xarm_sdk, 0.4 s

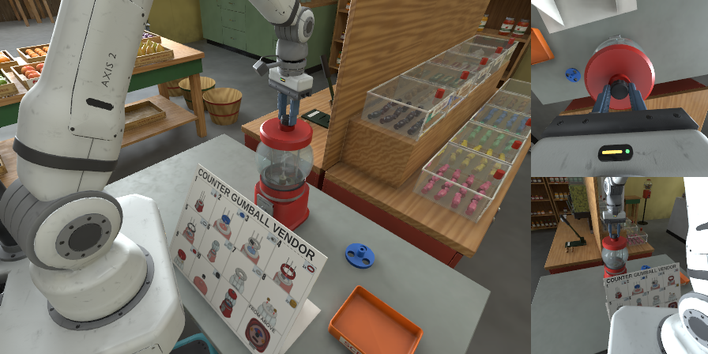R 540 245 367, 0 0 -100, -23 97 0, 32. Base. Camera 191 -361 722, 34 70 -63, 91 -42 2
arm.set_servo_cartesian([540.4, 245.3, 367.1, 180.0, 0.0, -166.6])
arm.set_gripper_position(247)
base.move(0.0, 0.0, 0.0)

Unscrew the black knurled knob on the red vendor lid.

arm.set_servo_cartesian([539.3, 245.6, 366.7, 179.5, -0.1, -166.4])
arm.set_gripper_position(324)
base.move(0.1, 0.0, 0.0)
